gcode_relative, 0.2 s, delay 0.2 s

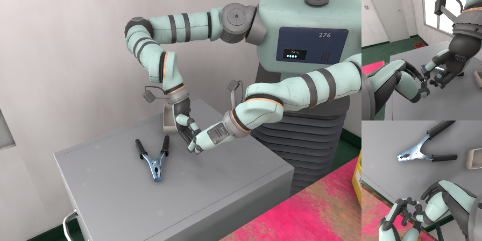R 560 -246 82, 54 75 -38, -34 -22 -92, 7, tips 14 25 90, 15 53 91, 6 36 62. L 567 -244 77, -44 -39 -81, -76 64 11, 0, tips 15 -30 91, 16 -46 92, 4 -34 53. Camera 1146 -91 570, -78 -26 -57, -29 96 -5

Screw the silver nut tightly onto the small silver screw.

T1 G91 G1 X0.5 Y-0.7 Z-0.8 A-4.3 B-5.7 C3.0 S7.6
T2 G91 G1 X0.0 Y0.0 Z0.0 A0.0 B0.0 C0.0 S0.1
